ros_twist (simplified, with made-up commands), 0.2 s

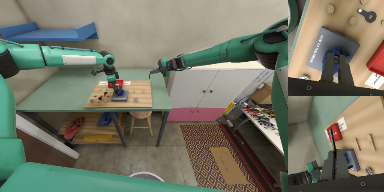R 761 20 177, 21 84 -50, -11 -48 -87, 4. L 640 275 103, 0 0 -100, 93 38 0, 9. Camera 138 10 536, 71 8 -70, 11 -99 0

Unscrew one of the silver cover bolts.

right_twist: {linear: {x: 0.000, y: 0.000, z: 0.000}, angular: {x: 0.00, y: 0.00, z: 0.00}}
right_gripper: {position: 0.000}
left_twist: {linear: {x: 0.000, y: 0.000, z: 0.000}, angular: {x: 0.00, y: 0.00, z: 0.00}}
left_gripper: {position: 0.006}
